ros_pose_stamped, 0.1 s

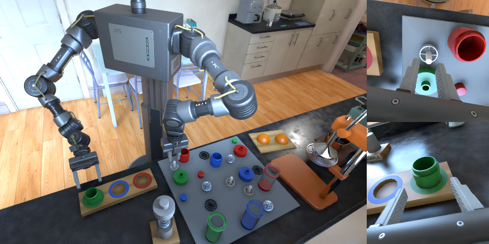R 587 11 55, 65 68 -35, 72 -69 0, 73. L 353 299 85, 0 0 -100, -62 78 0, 28. Base. Camera 945 514 835, -73 -22 -65, -34 94 5
right_pose: {position: {x: 0.5868, y: 0.0107, z: 0.0553}, orientation: {x: -0.755, y: -0.322, z: -0.526, w: 0.223}}
right_gripper: {position: 0.0730}
left_pose: {position: {x: 0.3534, y: 0.2985, z: 0.0849}, orientation: {x: 0.330, y: -0.944, z: -0.001, w: 0.001}}
left_gripper: {position: 0.0281}
base: {forward: 0.0000, left: 0.0000, turn_left: 0.000}

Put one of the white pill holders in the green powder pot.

right_pose: {position: {x: 0.5870, y: 0.0108, z: 0.0551}, orientation: {x: -0.755, y: -0.322, z: -0.526, w: 0.223}}
left_pose: {position: {x: 0.3521, y: 0.3000, z: 0.0837}, orientation: {x: 0.338, y: -0.941, z: -0.001, w: 0.001}}
